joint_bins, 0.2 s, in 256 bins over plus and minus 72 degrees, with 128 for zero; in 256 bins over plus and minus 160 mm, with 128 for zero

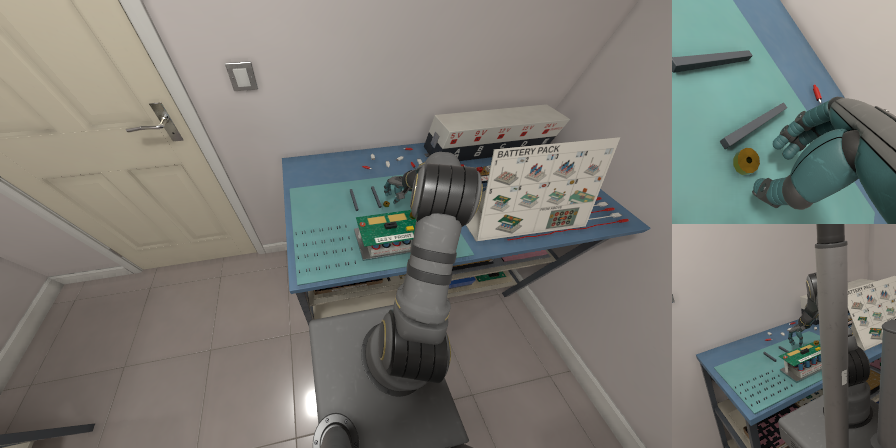R joints 18 34 -12 95 58 36 -86, 549 -161 53, 1 0 -100, 97 26 0, 32, tips 13 17 104, 18 61 105, 3 61 105. Torso joints 487. Base. Camera 13 146 652, 60 -11 -79, -18 -98 0

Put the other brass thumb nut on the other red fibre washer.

126 126 129 132 130 122 130 102 128 128 128 128 128 128 128 128 128 128 128 128 128
